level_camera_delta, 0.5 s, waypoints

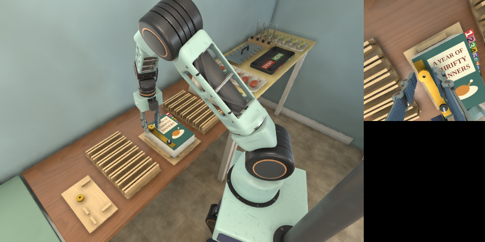R -116 655 648, 1 100 0, 82 -1 57, 40. Base. Camera 744, 2 69 72, 100 -2 0

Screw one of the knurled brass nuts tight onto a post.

R500500502500417500500 B500500500
